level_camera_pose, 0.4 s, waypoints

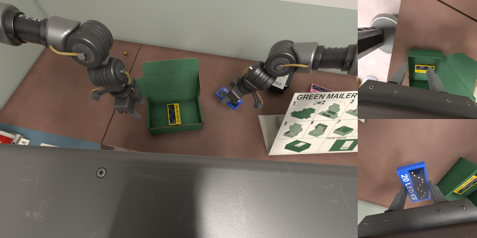R 220 641 392, -20 96 21, -72 0 -69, 54. L -151 562 291, 17 99 -1, 6 0 100, 50. Base. Camera 743, 0 91 41, 100 0 0
R555660348480596521428500431054 L462640323517599499506500600050 B500500500

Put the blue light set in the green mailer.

R525653322489596527408500461052
